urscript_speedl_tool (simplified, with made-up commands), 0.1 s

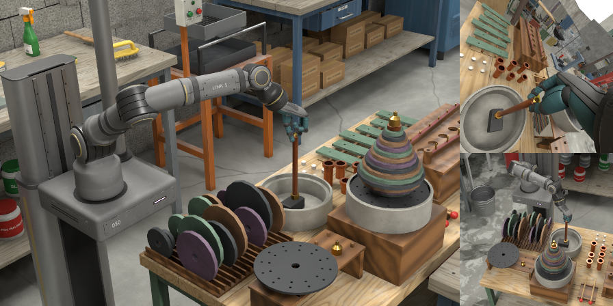R 142 851 1681, 0 100 0, 99 0 15, 0, tips 6 30 105, 20 47 106, 5 38 59. Base. Camera 1089, -2 47 88, 100 4 0

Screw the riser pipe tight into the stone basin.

speedl(in_tool([0.000, 0.000, 0.000, 0.00, 0.00, 0.00]), a=5)
rq_move(255)
set_thumb([0.005, 0.017, -0.015])
set_index([0.000, 0.000, 0.000])
set_middle([0.000, 0.000, 0.000])
set_base([0.000, 0.000, 0.00])
